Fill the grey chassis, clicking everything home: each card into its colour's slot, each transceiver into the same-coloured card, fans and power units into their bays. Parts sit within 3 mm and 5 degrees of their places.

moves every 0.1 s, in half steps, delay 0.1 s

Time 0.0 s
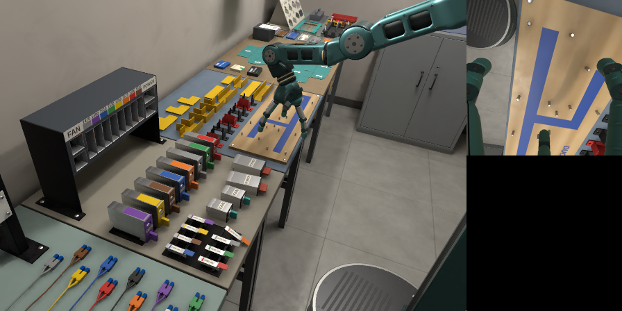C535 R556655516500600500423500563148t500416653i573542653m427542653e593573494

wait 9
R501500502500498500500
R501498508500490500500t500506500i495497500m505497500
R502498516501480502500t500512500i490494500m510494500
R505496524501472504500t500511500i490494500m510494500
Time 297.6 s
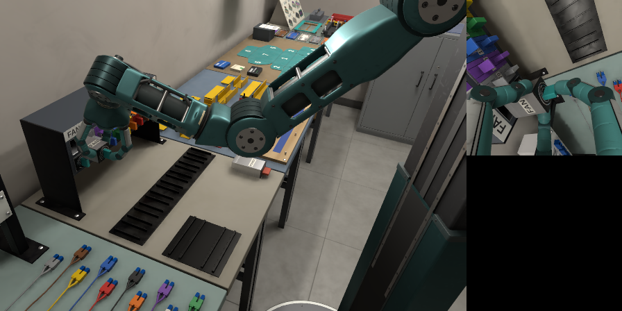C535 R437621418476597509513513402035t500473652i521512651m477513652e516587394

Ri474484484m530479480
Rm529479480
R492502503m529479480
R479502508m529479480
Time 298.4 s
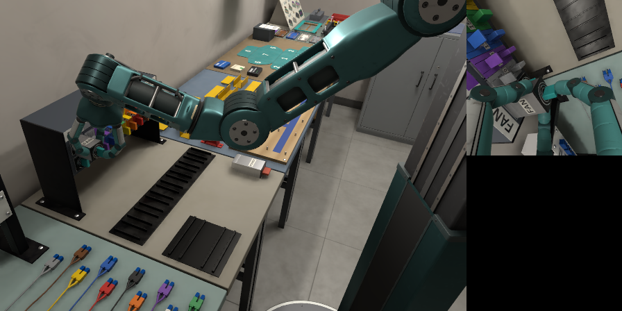C535 R432622420476597509513513402035t500473652i521512651m477513652e512583395

R473498512m529478480
R487500505m529478480
Rm529478480
Rm529478480
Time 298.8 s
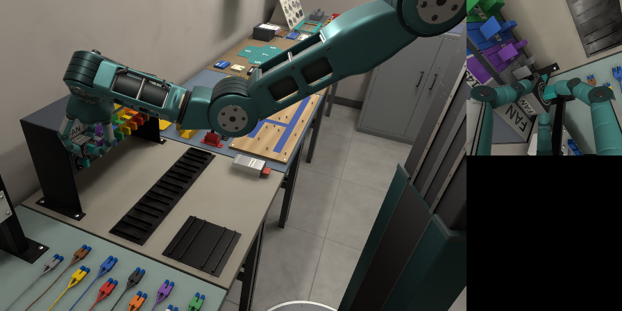C535 R426622422476597509513513402035t500473651i521512651m477513652e508578396

Rm529478480
R500500500i474485485m529478480
Rt500520491i480488489m523483486
Rt500507497i493496497m508494496
Rt500499500i501500500m499500500
Rt500499500
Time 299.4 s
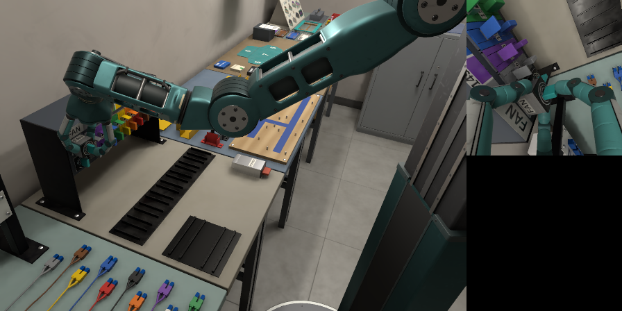C535 R426622422476597509513513402037t500472652i522513651m476514652e508578396

Rt500499500i501501500m499500500
Rt500498500i501501500m499501500
Rt500495500i505503500m495503500
Rt500494500i506503501m494503500
Rt500496500i505503501m496502500
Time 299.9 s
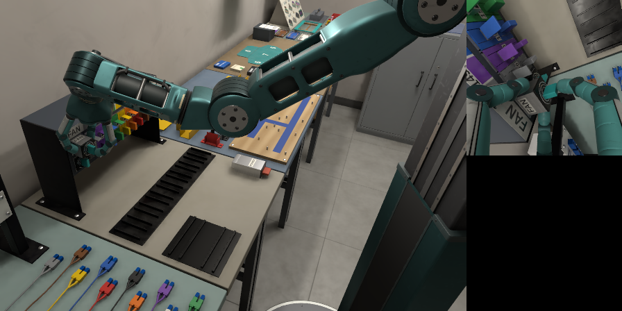C535 R426622422476597509513513402047t500467652i526515651m472516652e508578396

Ri503502501
R504500499t500498501
R524500491
R547500483i501501500
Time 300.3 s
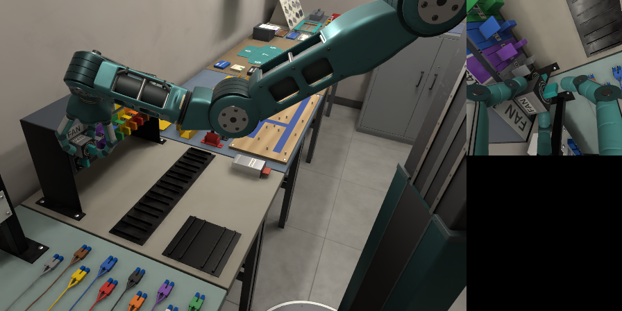C535 R427621422476597509513513402053t500465652i530517652m470518652e508578396

R559504480503506503500
R556504485507516506500
R540506492509524512500
R522510501509528514500t500501500
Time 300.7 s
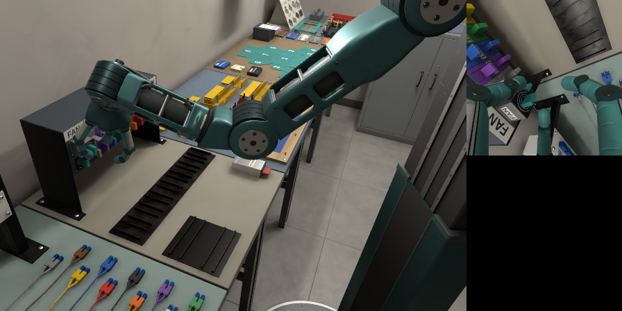C535 R438622418473595514505516401055t500464653i531518652m470518652e517588393

R513512506510532515500
R512512508510532515500
R513510506509530514500
R510508505509528514500
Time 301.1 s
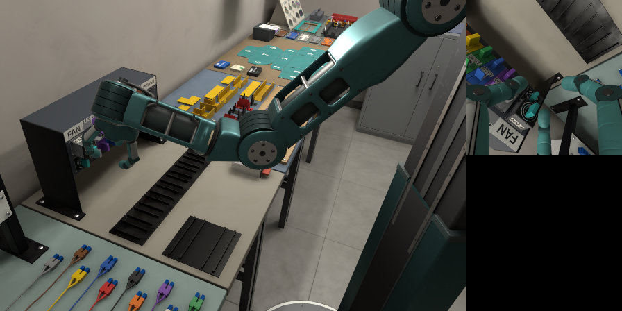C535 R441624420467590528481522404054t500465653i531518652m470518652e521591390

R501506508508520510500
R489504510505512507500
R471502513501506504500
R461500516
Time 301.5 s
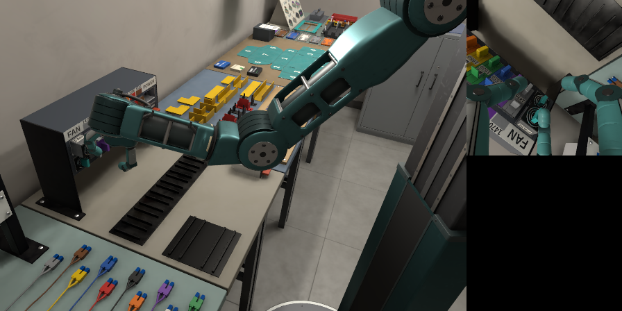C535 R441625422465587536467525409054t500465653i531518652m470517652e520591389

R461500516
R465502515m498501501
R470500511
R471500513
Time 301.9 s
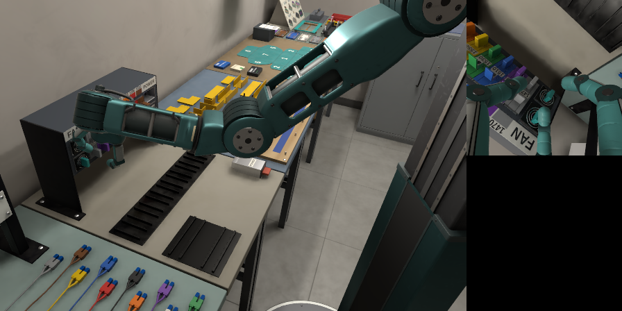C535 R433625424466587536468525409050t500465653i531518652m475514650e514585390

R466500517500502500500m491505503
R463502520m487508504
R468502523m481511506
Rm476514507
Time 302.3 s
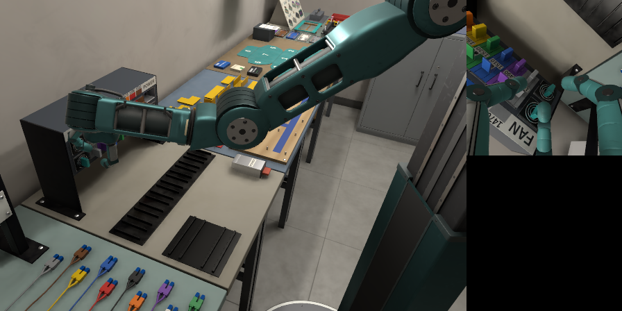C535 R430625423466587536469526409042t500465653i531518652m485508647e509580390

Rm471517508
Rm468519508
R481502524t500499500m464521508
R502502516t500493500i505503500m455526506
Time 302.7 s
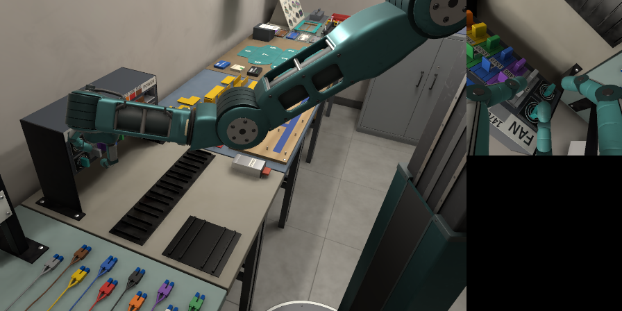C535 R430625423465587536469526408043t500465653i531518652m485509647e509580390

R527504505t500490500i509505500m449530502
R553504489m450529498
R573504479497502499500m458524494
R592508489499496496500m471517493
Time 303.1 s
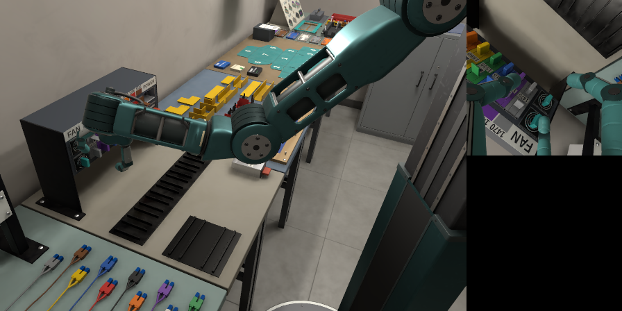C535 R439626423465587536467525409086t500455653i538522652m444533653e517588389

R602518511497492492500m514492501
R601524535495488491500m528484504
R594528553495488491500m528484503
R588532559495488491500
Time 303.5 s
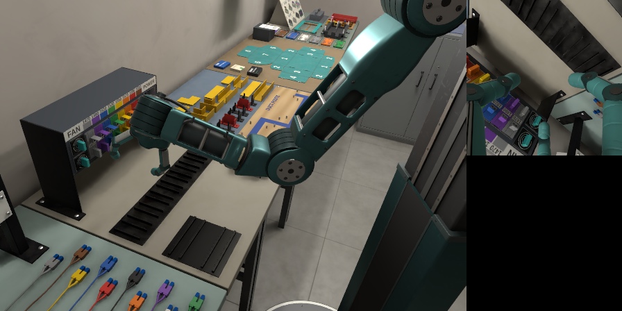C535 R460629426467589531475524406082t500455653i539523652m450529652e535601391

R587532557495488491500m507496500
R589532555495488491500
R590530552495486491500
R590528552495486491500
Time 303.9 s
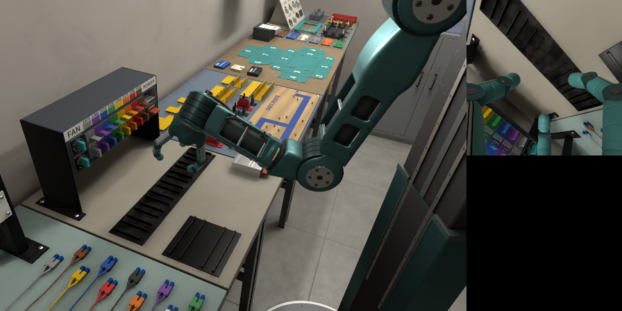C535 R479636438470592524485521403075t500455653i539523652m460523652e553607395

R589530555497486491500
R587530555497488491500
R587530555495488491500
R588530553495488491500
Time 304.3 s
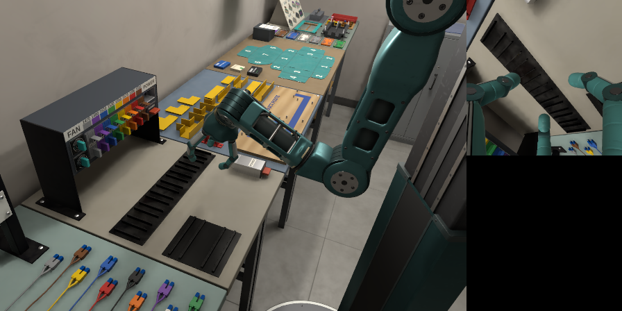C535 R498643449474595518496517402074t500455653i539523652m460523652e568610395

R588530553497486491500
R588530553497486491500
R589530555495488491500
R586530553495488491500
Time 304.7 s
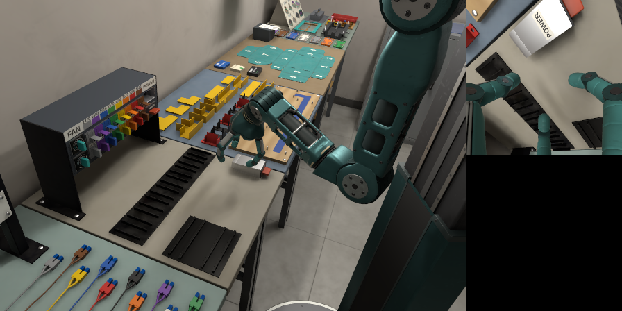C535 R516649459478597511507513401074t500455653i539523652m460523652e576610391

R583528550497488491500
R569522543497490492500
R550516532498492494500
R528510517
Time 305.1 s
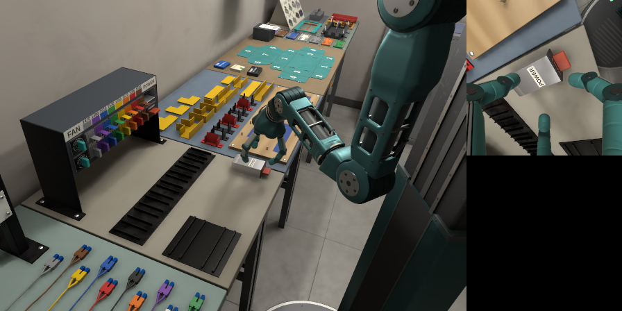C535 R532654469482598506515509402074t500455653i539523652m461523652e576610390

R510504505
hold
hold
hold
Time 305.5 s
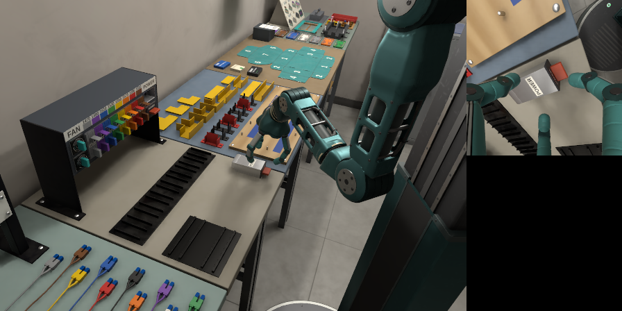C535 R535655470483598506517509402074t500455653i539523652m461523652e575610391

hold
R502514499
R503528497499502498500
R503538497
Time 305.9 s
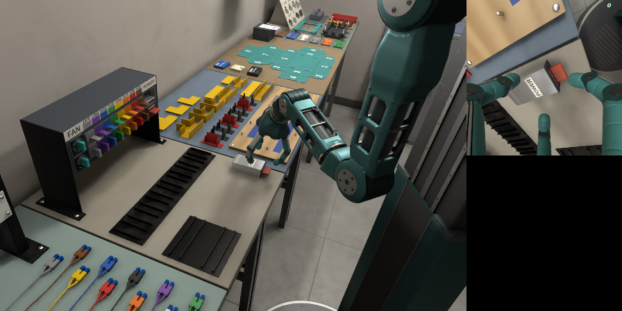C535 R535657470484598506517509402074t500455653i539523652m461523652e575610390

R500540500
R500538500
R500532500
R500520500
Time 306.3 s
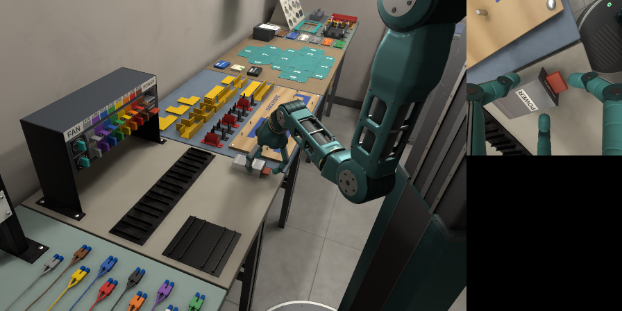C535 R535665470484599506516508402074t500455653i539523652m461523652e576610390

hold
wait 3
Rt500503500i498499500m502499500
Rt500505500i496498500m504498500
Rt500505500i496498500m504498500
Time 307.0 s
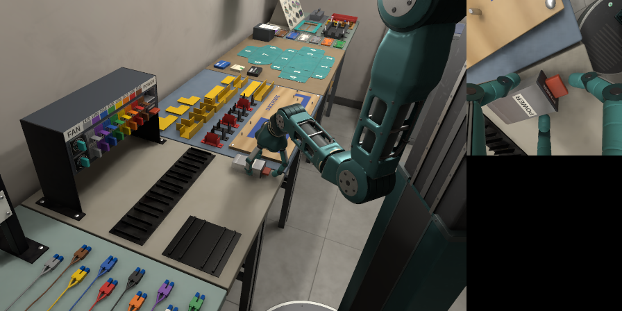C535 R535667470484599506516508402074t500455653i539523652m461523652e576610390

Rt500505500i496498500m504498500
Rt500505500i496498500m504498500
Rt500506500i496498500m504498500
Rt500501500i496498500m504498500
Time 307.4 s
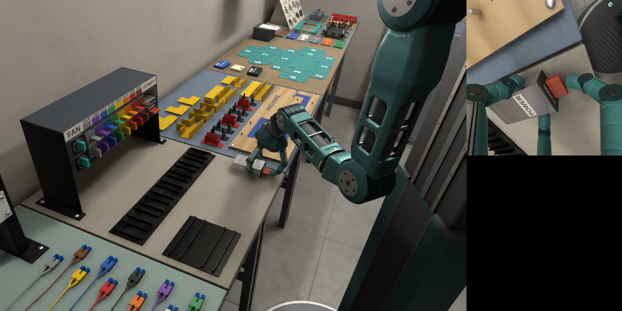C535 R535667470484599506516508402062t500462653i534520652m465520652e576610390

Ri499500500m504498500
Rt500507498i493496498m506496498
Rt500519494i480489493m519489493
Rt500528489i469482485m530483485
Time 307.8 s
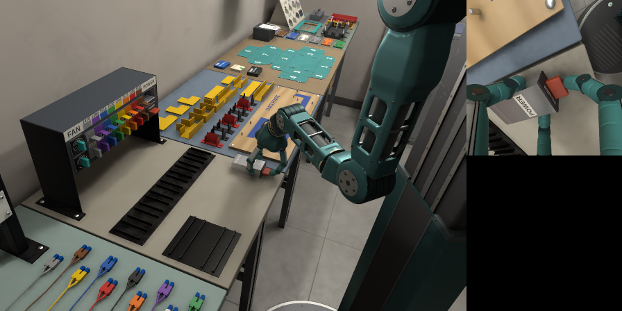C535 R535667470484599506516508402058t500463653i533519652m468518652e576610390

Rt500529488i467481483m533481483
R500494500t500528488
R500470500i469482484
R494442502
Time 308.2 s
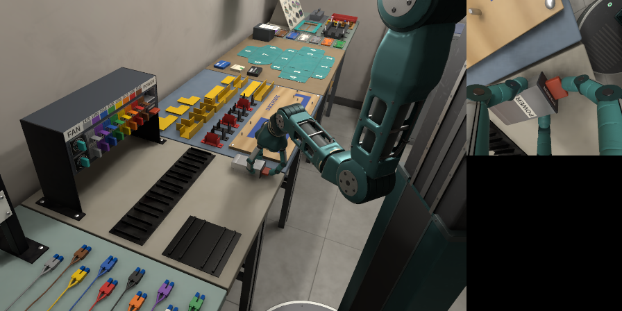C535 R535666470485599506516508402053t500466652i530517652m469518652e576610390

R474422505501502502500
R450416508501502504500
R428424512
R412434516501502504500
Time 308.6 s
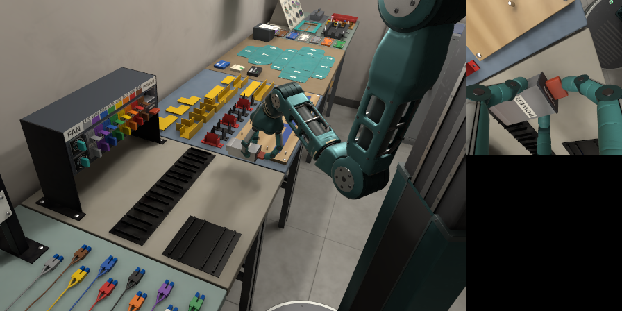C535 R528650471483598507515509402053t500466652i530517652m469518652e574610393

R404440518501502504500
R406442516501502504500
R407442515501502504500
R407442515502502506500
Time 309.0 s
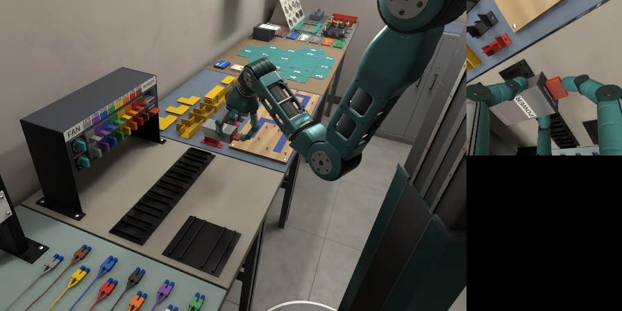C535 R508638475482598508513511401053t500466652i530517652m469518652e563609405

R406442516502502506500
R406442518504502505500
R405448520
R410458521501502504500
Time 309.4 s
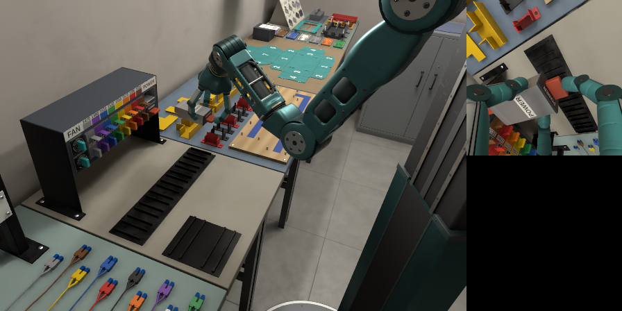C535 R488626479479597510511513401053t500466652i530517652m469518652e549603415

R422472520
R441486520
R468494512m531480483
Rm531480483
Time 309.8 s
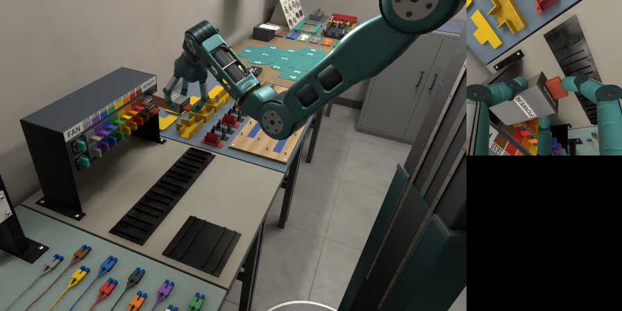C535 R473622483479597510510513401053t500466652i530517652m469518652e536595422

Rm531480483
R502498499m531480483
R498498501t500527489m531480483
R491498505499498496500m531480483
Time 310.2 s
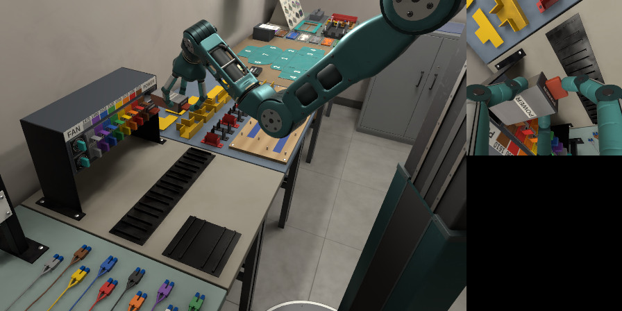C535 R473622483478597511510513401053t500466652i530517652m469518652e535594423

R485496510495496491500m531480483
R477496513494496489500m531480483
R475496513497498492500m531480483
R474496512m531480483
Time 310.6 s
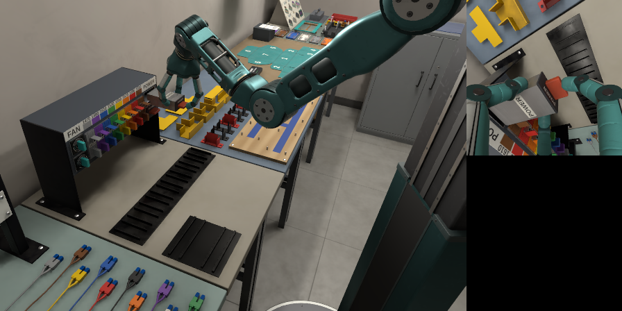C535 R469621486484598507513509401053t500466652i530517652m469518652e531590426

R472496510m531480483
R464496513m531480483
R458498518m531480483
R456498519m531480483
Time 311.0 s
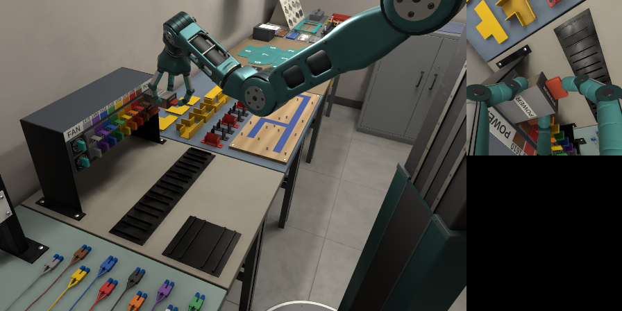C535 R463621488485599507513509401053t500466652i530517652m469518652e526585429

R459498517m531479483
R476498511m531479483
R492496503m531479483
Rm531479483
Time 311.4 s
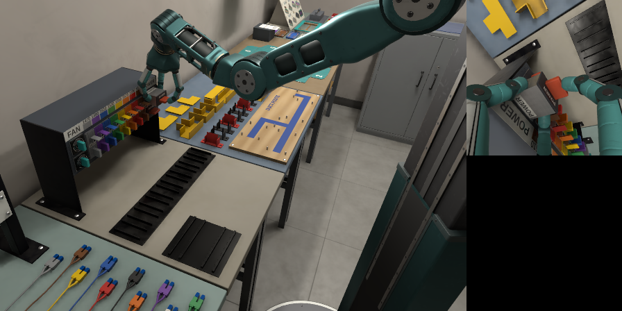C535 R456621491485599507514509401053t500466652i530517652m469518652e520577432

R502498499m531479483
R500500500500500500500t500521493i476486490m524484489
Rt500507498i492495498m509494498
R500498500t500499500i501500500m499500500
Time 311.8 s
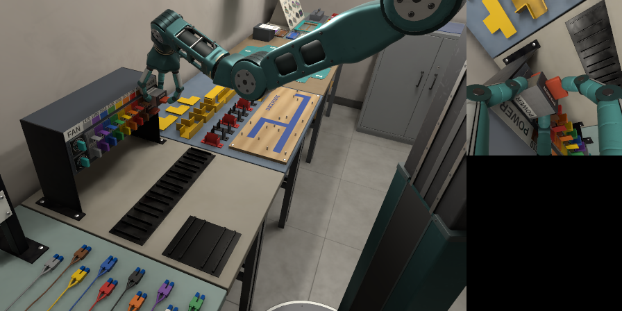C535 R456621491485599507514509401054t500466652i530517652m469518652e520577432

Rt500499500
Rt500499500i501501500m499501500
Rt500499500i501501500m499501500
Rt500494500i505503500m496502500
Rt500493500m495503500
Rt500495500m496502500
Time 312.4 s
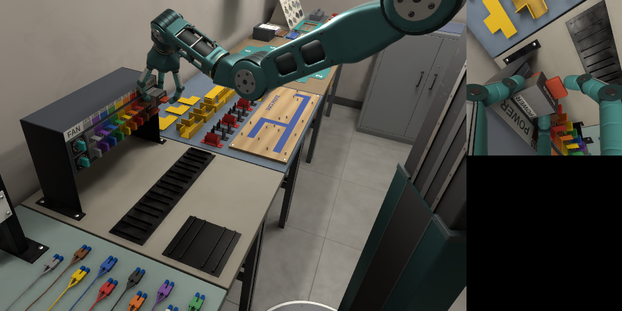C535 R456621491485599507513509401064t500460653i535520652m465520652e520577432

Rm499501500
R504500499
R524500491
R548500480
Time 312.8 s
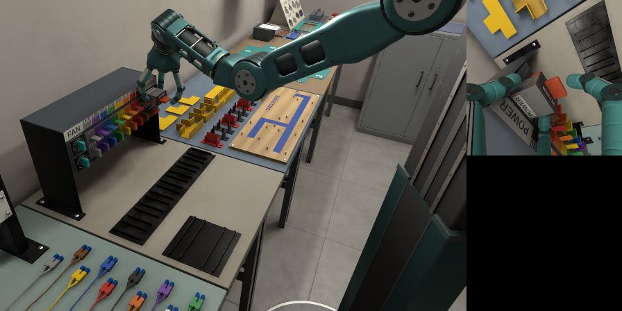C535 R457621491485599507514509401070t500457652i537521652m463522652e520578432

R567502473501502502500
R574502475501506504500
R560508490503514509500
R537512508507524514500
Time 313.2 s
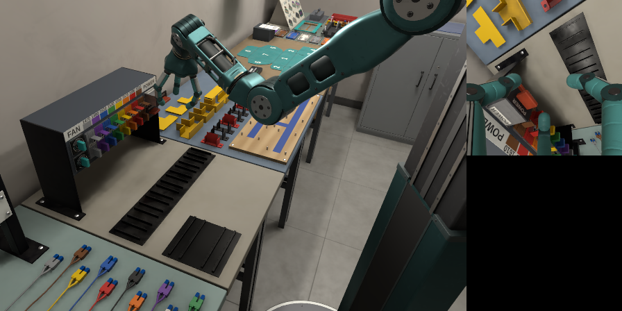C535 R470621486482598509510511401070t500457652i537521652m463522652e529589427

R523514517510528515500
R520514518511528517500
R515512518508524516500
R507510514507518512500
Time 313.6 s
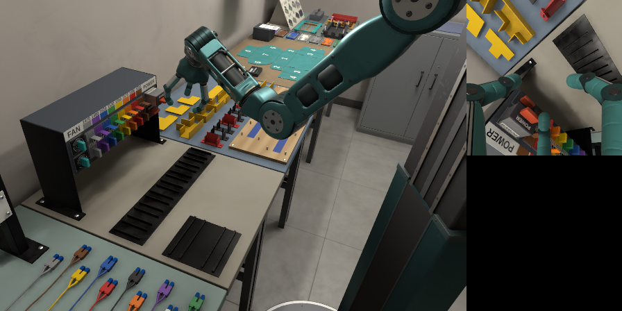C535 R475624490473594520489517402070t500457652i537521652m463522652e536595423

R490504514505510507500
R471502513
R458500518
R451500518
